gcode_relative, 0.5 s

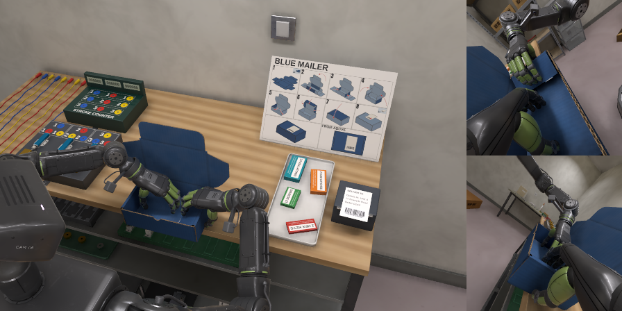R 490 -105 886, 3 39 -92, 7 92 39, 58, tips 14 12 125, 21 86 126, 4 86 125, -12 86 121, -27 83 109. L 511 27 867, 1 -2 -100, -14 99 -2, 74, tips 16 -1 124, 21 -90 125, 4 -91 125, -12 -91 121, -28 -93 108. Base. Camera -247 -487 1868, 70 25 -67, 31 -95 -3

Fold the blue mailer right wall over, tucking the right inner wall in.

T1 G91 G1 X-0.6 Y-1.8 Z-2.3 A-2.9 B0.1 C0.8 S35.2
T1 M100 (thumb) -0.2 4.9 -0.5
T1 M100 (index) -0.1 -3.2 -0.6
T1 M100 (middle) 0.3 -3.2 -0.4
T1 M100 (ring) 0.0 -1.0 0.0
T1 M100 (little) 0.1 -4.0 0.0
T2 G91 G1 X0.0 Y0.0 Z0.0 A0.0 B0.0 C0.0 S71.1
